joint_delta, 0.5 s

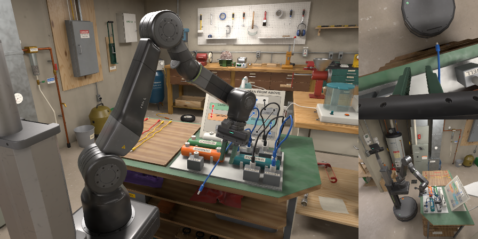R joints 35 36 86 1 72 -27, 380 -303 998, -19 16 -97, 18 98 13, 27. Torso joints 496. Base. Camera -433 -467 1445, 86 37 -33, 39 -92 -2

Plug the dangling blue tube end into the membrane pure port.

R505504509501488474500 B500500500
